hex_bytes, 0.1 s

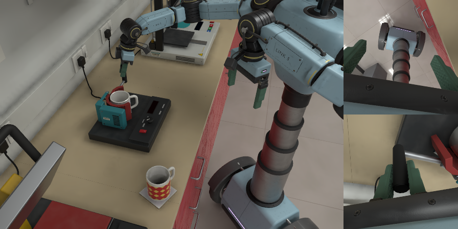R -219 800 1177, -26 96 -6, 24 0 -97, 22. L 209 565 729, 0 100 0, -47 0 88, 110. Camera 1795, 0 67 75, 100 0 0

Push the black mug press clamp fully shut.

86C8667E48507F9925FFF800800800800800800000
